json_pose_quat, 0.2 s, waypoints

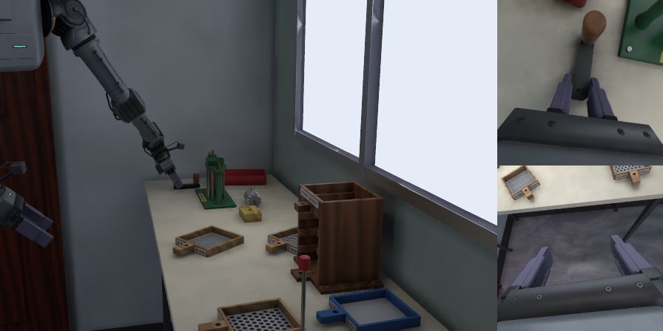R 503 -148 990, 39 63 -67, 85 -52 0, 94. L -6 748 820, 28 37 -89, 79 -61 0, 27. Base. Camera 1559 -746 1408, -61 76 -23, 78 62 0
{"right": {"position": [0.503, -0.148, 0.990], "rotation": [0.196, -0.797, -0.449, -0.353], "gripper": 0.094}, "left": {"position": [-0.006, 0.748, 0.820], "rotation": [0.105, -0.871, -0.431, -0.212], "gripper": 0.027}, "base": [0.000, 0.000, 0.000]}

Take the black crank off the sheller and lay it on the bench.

{"left": {"gripper": 0.046}}
